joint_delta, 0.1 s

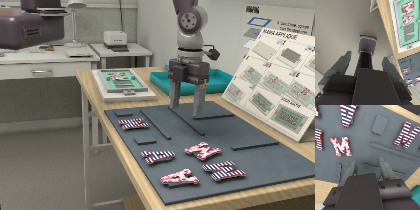R joints 91 53 9 97 1 22 111, 56 -600 96, 1 1 -100, 39 92 1, 65. L joints -27 7 11 116 0 46 27, 347 41 329, 0 0 -100, 0 -100 0, 94. Torso joints 837. Base. Camera -786 -782 386, 91 28 -32, 31 -95 3

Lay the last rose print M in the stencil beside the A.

R551561466400487573505500 L499500500500499500501500 B500500500
